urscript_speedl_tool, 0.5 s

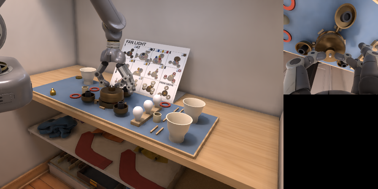R -116 338 912, -1 100 -8, 98 -1 -19, 23, tips 0 -25 158, 30 94 176, 0 21 161, -30 95 177. Base. Camera 440, 2 38 93, 100 -6 0

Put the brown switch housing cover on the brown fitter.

speedl(in_tool([0.000, 0.000, 0.018, 0.00, 0.00, 0.00]), a=5)
rq_move(241)
set_thumb([0.000, 0.000, 0.000])
set_index([0.000, 0.000, 0.000])
set_middle([0.000, 0.000, 0.000])
set_ring([0.000, 0.000, 0.000])
set_base([0.000, 0.000, 0.000])
